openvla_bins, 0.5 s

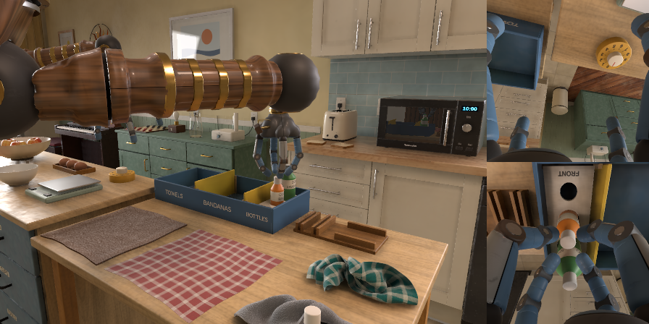R 108 27 1102, 1 97 22, -13 -22 97, 40, tips 0 -30 179, 30 0 179, 0 30 179, -30 0 179. L -412 -122 1277, 10 89 45, -92 26 -30, 195, tips 0 110 179, 110 0 179, 0 -110 179, -110 0 179. Base. Camera 437, 0 -97 -23

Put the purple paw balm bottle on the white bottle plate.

128 113 82 127 128 129 52 128 128 128 128 128 128 128 128 128 128 128 128 128 128 128 128 128 128 255 128 128 128 128 128 128 128 128 128 128 128 128 128 128 128
